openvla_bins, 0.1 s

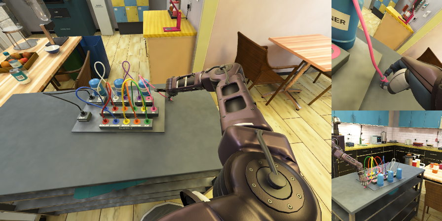R 23 -73 808, -6 65 76, 15 -74 65, 1, tips 13 30 104, 16 51 105, 5 37 58, -8 34 53, -18 33 47. Base. Head -36 49. Camera 585, 0 -66 -75

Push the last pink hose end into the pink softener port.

128 126 126 128 128 128 1 128 128 128 128 128 128 128 128 127 128 128 128 128 127 127 128 128 128 128 128
